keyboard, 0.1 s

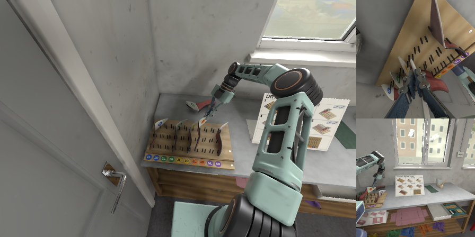R 169 621 560, -43 86 -29, 62 4 -78, 3. Base. Head 6 49. Camera 762, 0 75 66, 100 0 0

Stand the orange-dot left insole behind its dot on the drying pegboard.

> a4 f2 w2 i1 q1 x3
